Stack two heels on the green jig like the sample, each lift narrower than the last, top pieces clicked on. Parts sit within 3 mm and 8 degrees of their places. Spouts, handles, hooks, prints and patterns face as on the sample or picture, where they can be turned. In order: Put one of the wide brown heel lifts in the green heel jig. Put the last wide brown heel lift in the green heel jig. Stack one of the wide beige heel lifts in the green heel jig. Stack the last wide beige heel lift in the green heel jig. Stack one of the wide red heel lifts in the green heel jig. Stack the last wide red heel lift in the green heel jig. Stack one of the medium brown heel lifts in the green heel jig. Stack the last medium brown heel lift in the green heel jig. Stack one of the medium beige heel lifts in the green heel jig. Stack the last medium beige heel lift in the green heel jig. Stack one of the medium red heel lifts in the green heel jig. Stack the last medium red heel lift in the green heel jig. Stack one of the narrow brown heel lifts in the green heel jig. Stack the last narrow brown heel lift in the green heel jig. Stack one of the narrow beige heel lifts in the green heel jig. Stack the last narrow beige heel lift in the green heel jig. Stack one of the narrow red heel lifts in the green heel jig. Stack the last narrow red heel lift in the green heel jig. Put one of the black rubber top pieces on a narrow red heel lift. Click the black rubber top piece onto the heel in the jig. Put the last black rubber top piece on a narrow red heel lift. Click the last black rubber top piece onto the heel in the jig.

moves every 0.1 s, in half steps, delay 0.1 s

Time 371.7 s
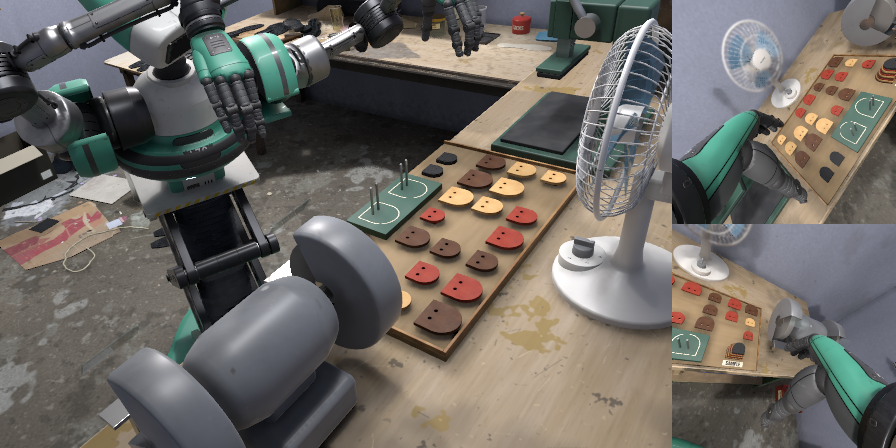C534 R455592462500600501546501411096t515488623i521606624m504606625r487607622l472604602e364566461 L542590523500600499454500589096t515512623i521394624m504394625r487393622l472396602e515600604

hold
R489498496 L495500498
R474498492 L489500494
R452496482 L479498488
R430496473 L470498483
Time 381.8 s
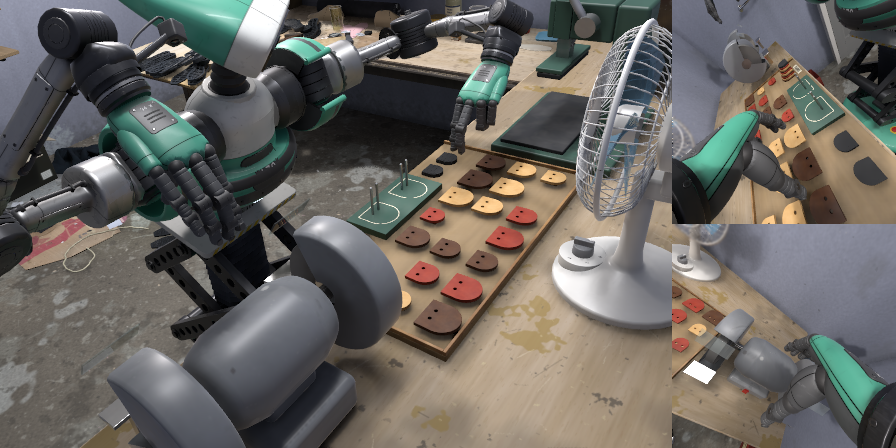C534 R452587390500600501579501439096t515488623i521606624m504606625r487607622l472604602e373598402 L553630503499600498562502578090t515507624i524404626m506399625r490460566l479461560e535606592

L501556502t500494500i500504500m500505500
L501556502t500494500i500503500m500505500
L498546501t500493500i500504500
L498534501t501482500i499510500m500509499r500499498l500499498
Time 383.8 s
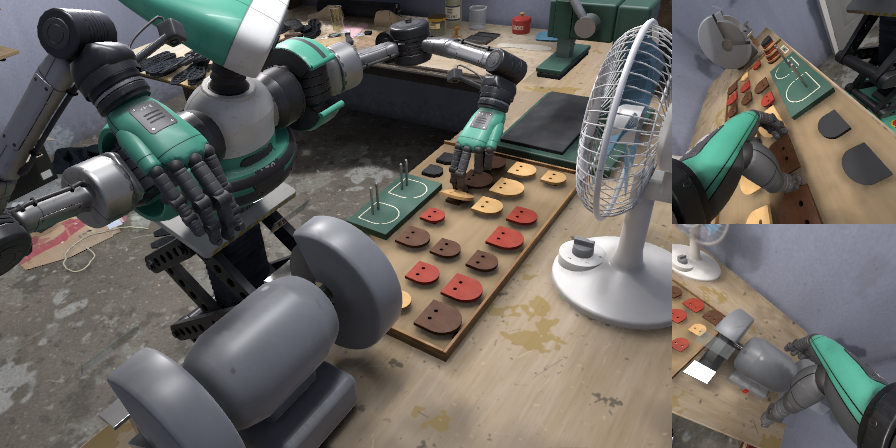C534 R452587390500600501579501439096t515488623i521606624m504606625r487607622l472604602e373598402 L553653503499600499562502579065t515494624i524413625m506413625r490460566l478461560e534611595

Li500505500
Lt500495500i500505500m501505500
Lt500501500i500505500m501505500
Lt499500500i500501500m501500500
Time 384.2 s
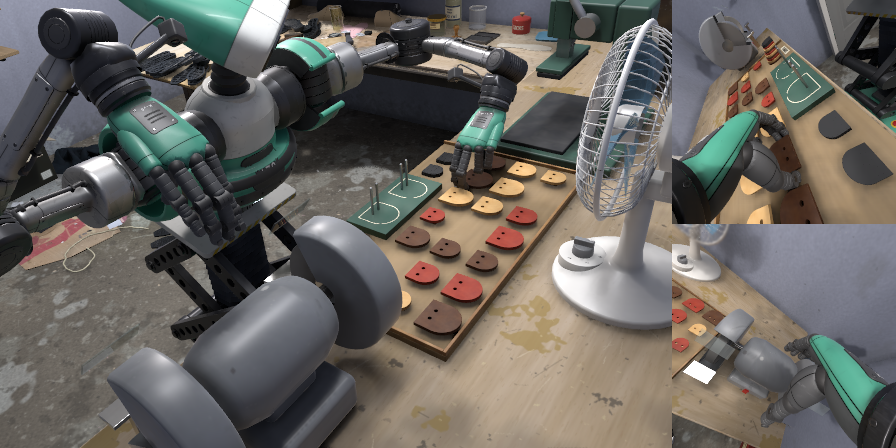C534 R452587390500600501579501439096t515488623i521606624m504606625r487607622l472604602e373598402 L553652503499600498562502578057t515490624i524419625m506418625r490460566l478461560e534611595

Lt500494500i500501500m500502500r500500499
L498496501t501486499i500503500m499503499r500500497l501499497
L498480501t501483499i499506500m499506499
L495462498m499507498r500500497
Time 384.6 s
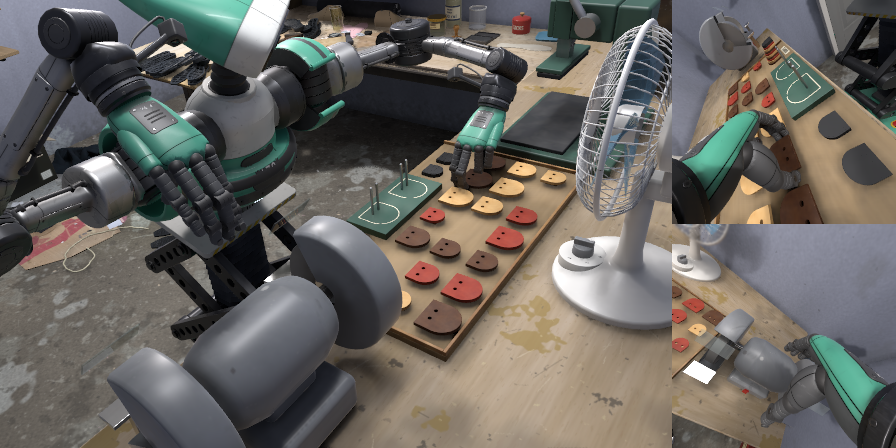C534 R452587390500600501579501439096t515488623i521606624m504606625r487607622l472604602e373598402 L552652503499600498562502578055t515489624i524419625m506418625r490460565l479461558e534611595

L480444494t501485498i499509499m500509498r500500497l501500498
L459434488l501500498e500482500
L432442481r500500497l500500498e498482501
L408456476r500500497l500500498e498486501
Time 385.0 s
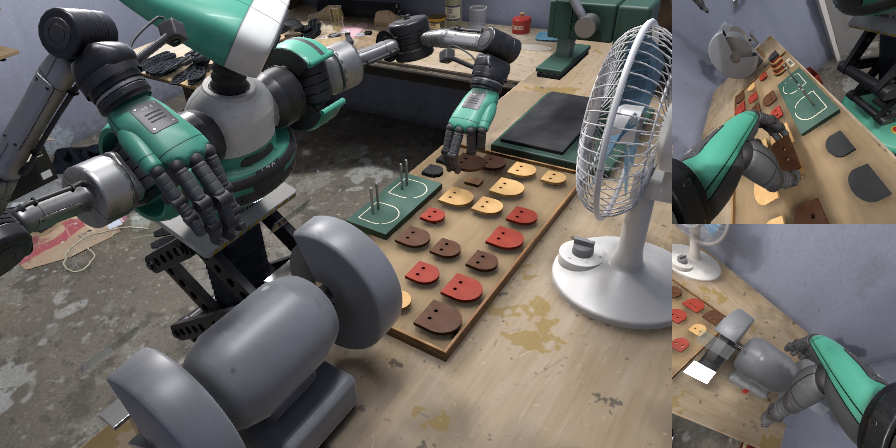C534 R452587390500600501579501439096t515488623i521606624m504606625r487607622l472604602e373598402 L547640501499600498562502579054t515488624i523420625m506419625r490460561l479460555e534609595

L400470473
L405480475r500499497l500499498
L427488480
L452494487
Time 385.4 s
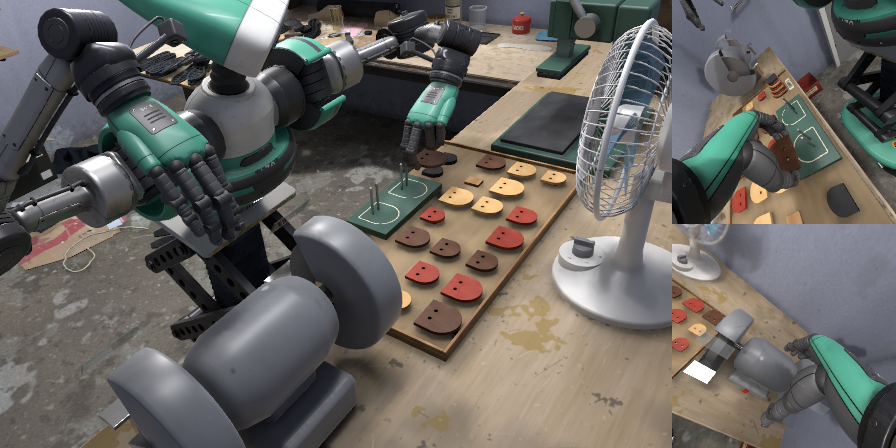C534 R452587390500600501579501439096t515488623i521606624m504606625r487607622l472604602e373598402 L526634496499600499562502578054t515489624i523420625m506419625r490460558l478460553e534607594

L477498493501498502500r500499499l500499498
hold
hold
Lr500499499
L497498503
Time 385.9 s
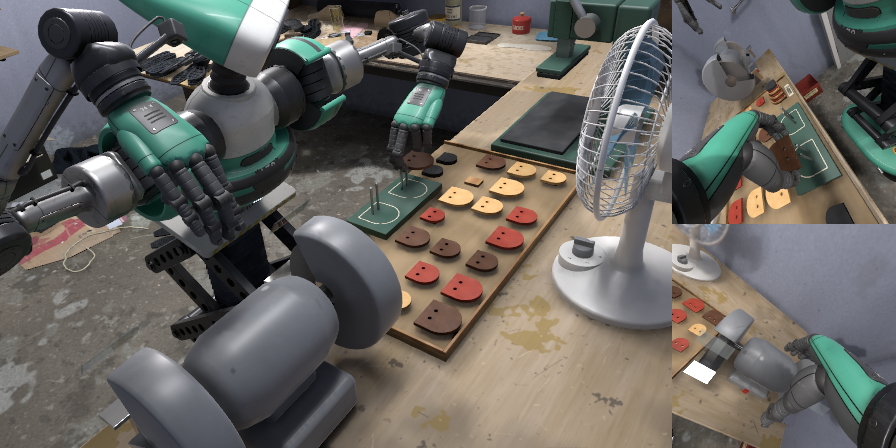C534 R452587390500600501579501439096t515488623i521606624m504606625r487607622l472604602e373598402 L522634495499600499561502579054t515489624i523420625m506419625r490459557l478459551e534606593

L485498511
L473498519500502500500r499499499
L479502516
L492504506
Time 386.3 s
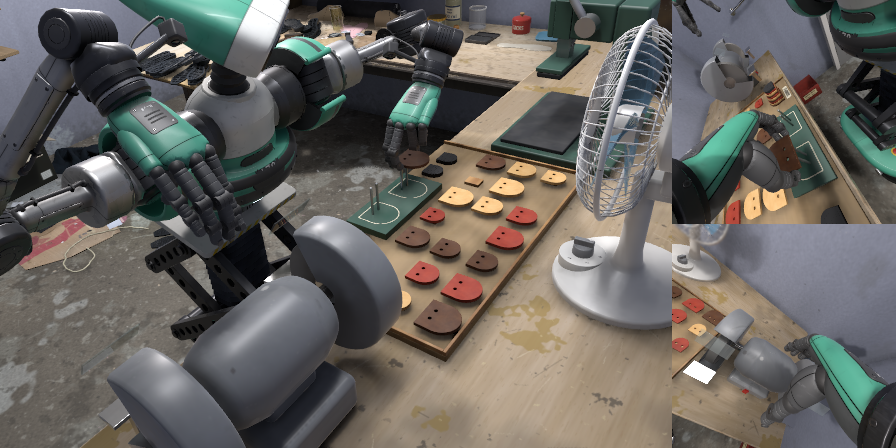C534 R452587390500600501579501439096t515488623i521606624m504606625r487607622l472604602e373598402 L519634497498600499562502579054t515489624i523420625m506419625r490458556l478459551e533606595

L500508500
L502514499
L500532500
L498548501
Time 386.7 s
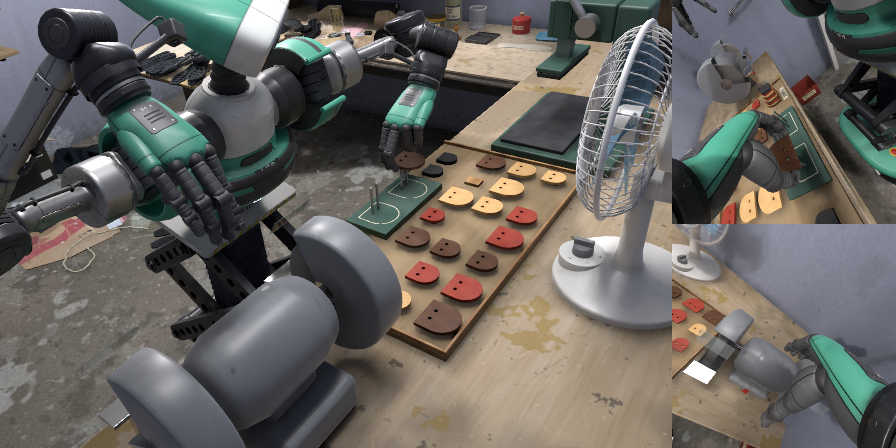C534 R452587390500600501579501439096t515488623i521606624m504606625r487607622l472604602e373598402 L518636497498600499562502578054t515489624i523420625m506419625r490457556l478458551e532607596

L498556501
L500554500
L500538500
L500520500
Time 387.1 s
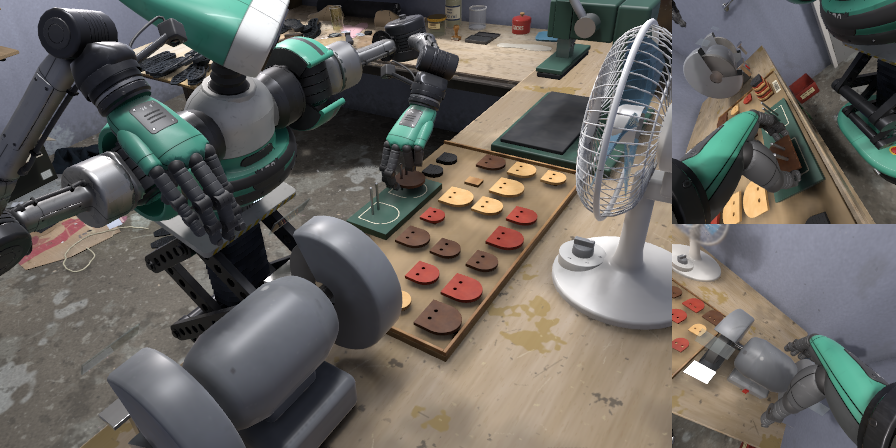C534 R452587390500600501579501439096t515488623i521606624m504606625r487607622l472604602e373598402 L518648497498600499562502578054t515489624i523420625m506419625r490457556l478458551e531610598

hold
hold
L501504502
hold
Lt501488499i500505499m500506499
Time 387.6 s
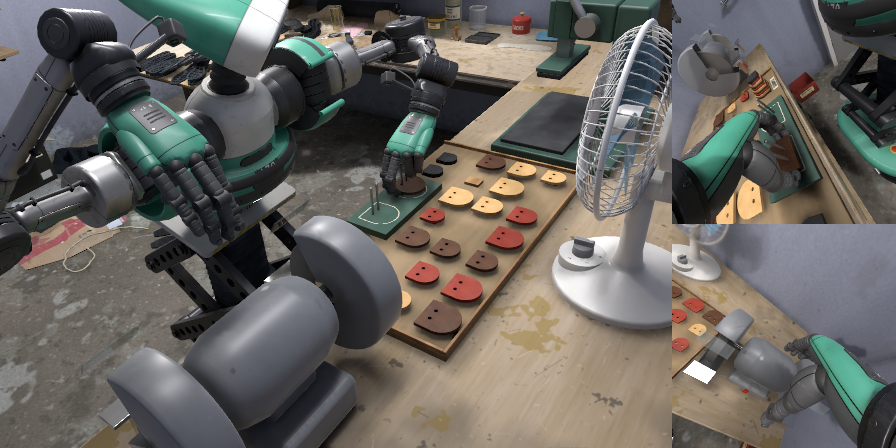C534 R452587390500600501579501439096t515488623i521606624m504606625r487607622l472604602e373598402 L518649497499600499562501578054t515488624i523420625m506419625r490457556l478458551e531610598

L500500500498500501500t500496500i500502500m500502500
L500498500t500501500i500499500m500499500
Lt500502500i500499500m500499500
Lt500502500i500498500m500498500
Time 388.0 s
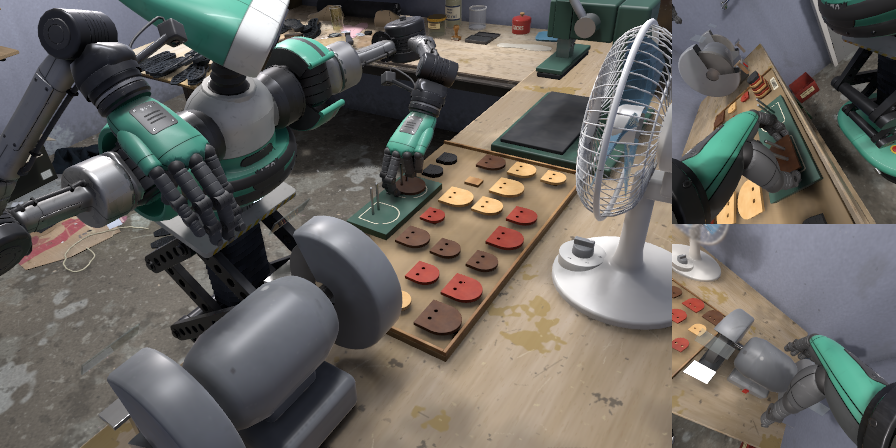C534 R452587390500600501579501439096t515488623i521606624m504606625r487607622l472604602e373598402 L518649497499600499562502578057t515490624i524419625m506418625r490457556l478458551e531610598

L498494501t500502500i500498500m500498500
L499490498t500504500i500496500m500496500
L503478483t500503500m500497500r500501502l500501502
L509470463t500501500r500501504l500501503e525480464
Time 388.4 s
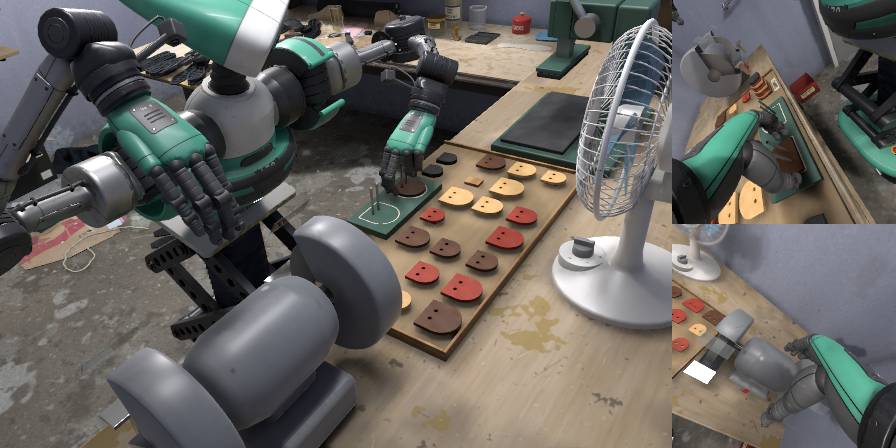C534 R452587390500600501579501439096t515488623i521606624m504606625r487607622l472604602e373598402 L518647497498600498562502579063t515493624i524415625m506415625r490457556l478458551e531610598

L516470433r501503505l501503504
L519478408r500501506l501501505
L518484391
L516490387r500500504l500500502
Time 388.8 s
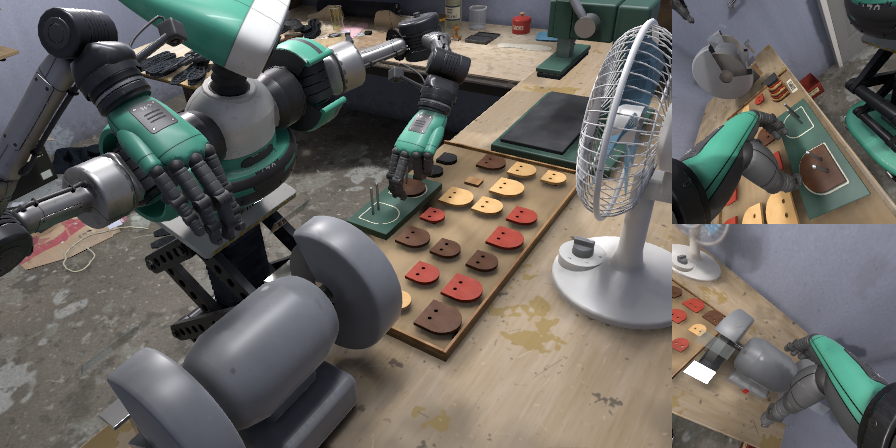C534 R452587390500600501579501439096t515488623i521606624m504606625r487607622l472604602e374598402 L522642482498600499562502578064t515493624i524414625m506414625r490460562l478461556e539606585

L514496386l500500502e525480392
L512500387r500500502
L509500386l501500502
L507504385r500500501
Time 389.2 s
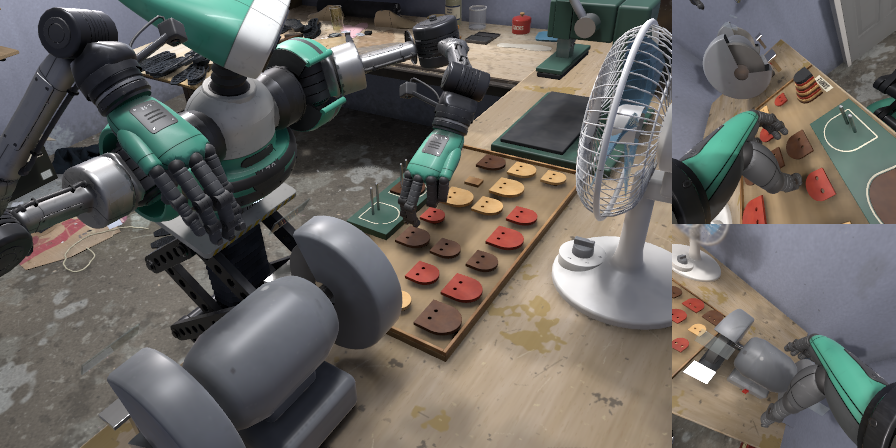C534 R452587390500600501579501439096t515488623i521606624m504606625r487607622l472604602e374598402 L525641455498600499562502578064t515493624i524414625m506414625r490460565l478461558e545601555

L502506385e490494386
L500506384
L496506385
L492512387
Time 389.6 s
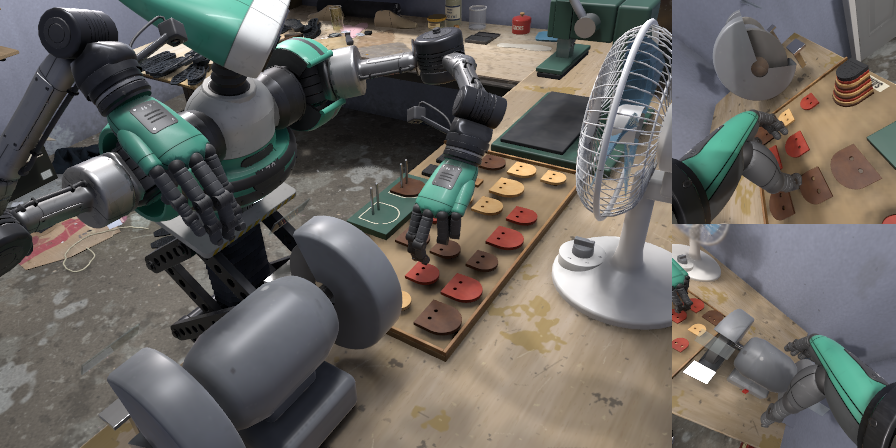C534 R452587390500600501579501439096t515488623i521606624m504606625r487607622l472604602e373598402 L525642433498600499562502578064t515493624i524414625m506414625r490460566l479461559e543601537

L488514391
L484516402e447508403
L486514427
L491514456497498499500
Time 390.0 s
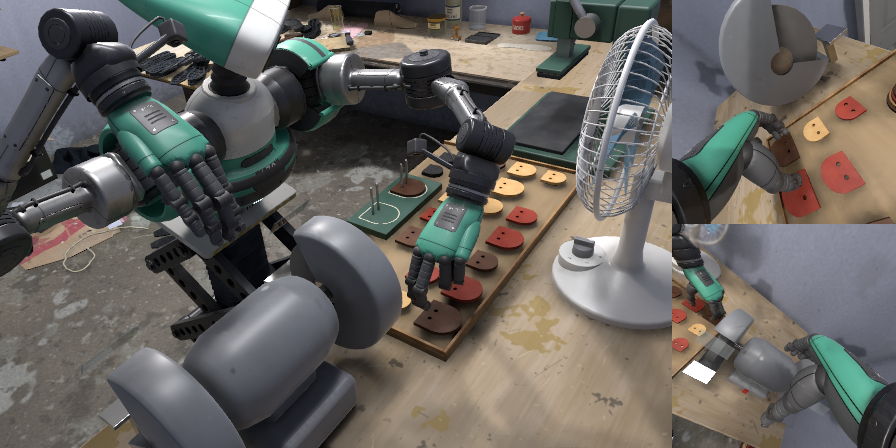C534 R452587390500600501579501439096t515488623i521606624m504606625r487607622l472604602e374598402 L522645410498600499562502578064t515493624i524414625m506414625r490460566l479461559e531603510

L495508480
hold
L502500499
hold
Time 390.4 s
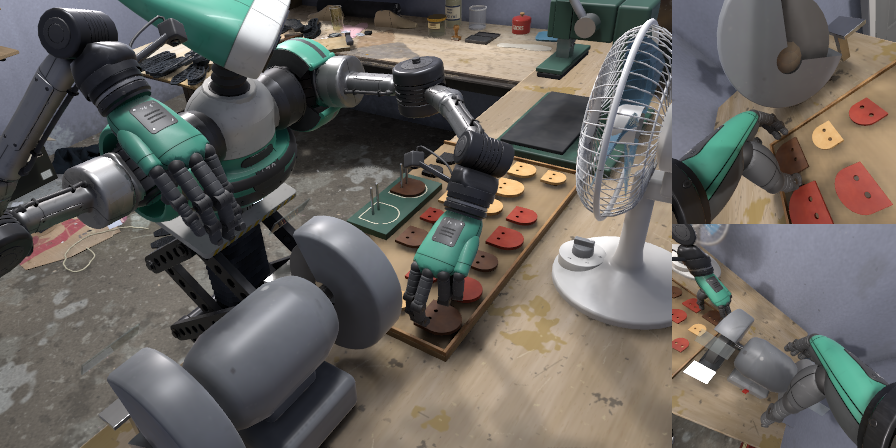C534 R452587390500600501579501439096t515488623i521606624m504606625r487607622l472604602e374598402 L521646408499600498561502579064t515493624i524414625m506414625r490460566l479461559e529604508

hold
L497512499
L497522499500502500500
L497526499
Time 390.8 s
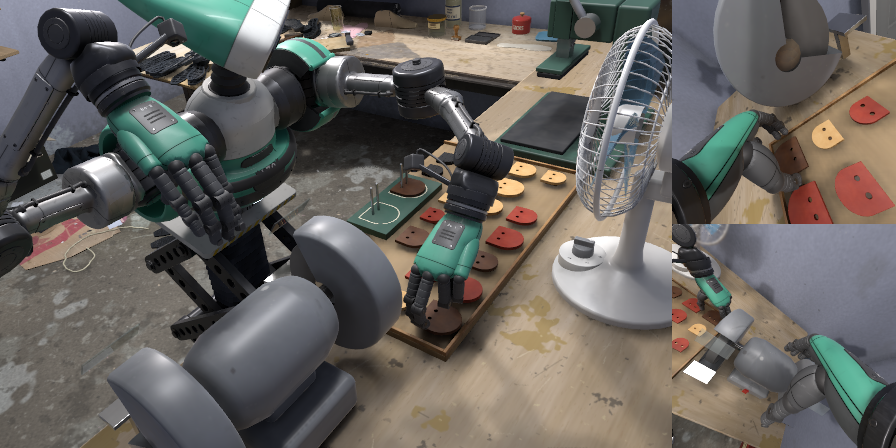C534 R452587390500600501579501439096t515488623i521606624m504606625r487607622l472604602e374598402 L521648407499600498562502579064t515493624i524414625m506414625r490460566l479461559e529605508

L499520498
L498514501
L498506501
L501502502
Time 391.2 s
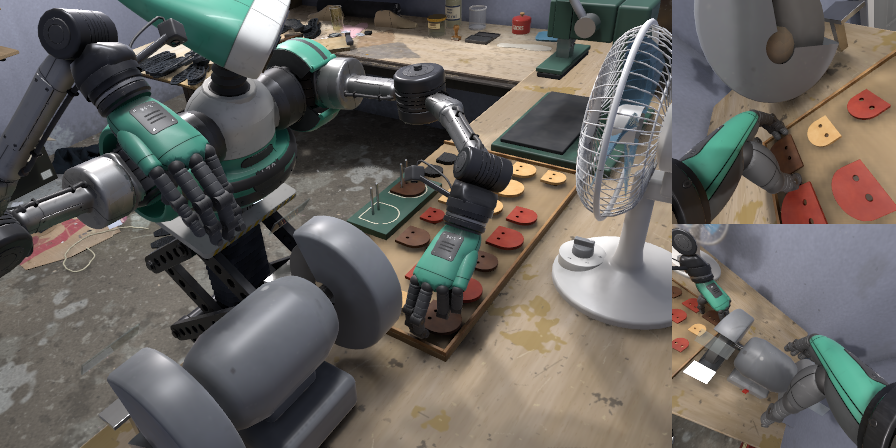C534 R452587390500600501579501439096t515488623i521606624m504606625r487607622l472604602e374598402 L521652407499600498562502578064t515493624i524414625m506414625r490460566l479461559e529607508

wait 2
L500500500
Lt500496500i500503500m500503500
Lt500494500i500505500m500505500
Li500505500m500505500
Lt500495500i500505500m500505500
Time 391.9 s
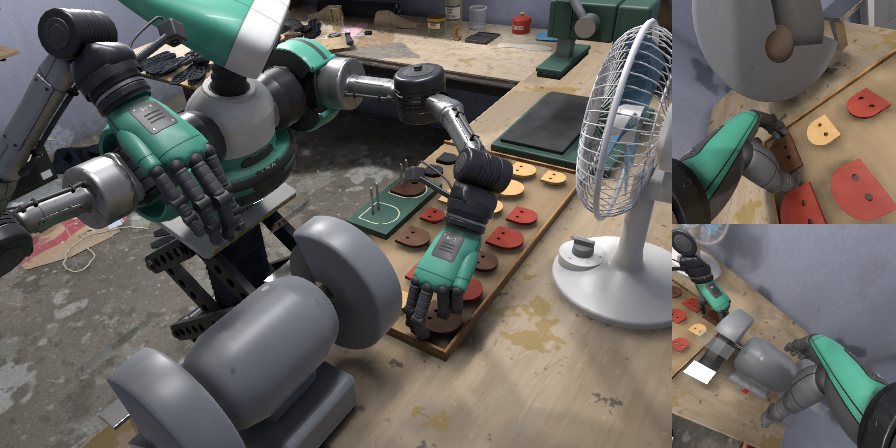C534 R452587390500600501579501439096t515488623i521606624m504606625r487607622l472604602e374598402 L521652407499600498562502578059t515490624i524416625m506416625r490460566l479461559e529608508

Lt500498500i500501500m500501500
Lt500492500i500503500m500503499r500500499l500500499
Lt501486499i500505500m500505499r500500497l500500497
Lt501484499i499507500m500507499
L500496500i499508500m500508499r500500497
L498484501t501485498i499508499r500500497l501499498
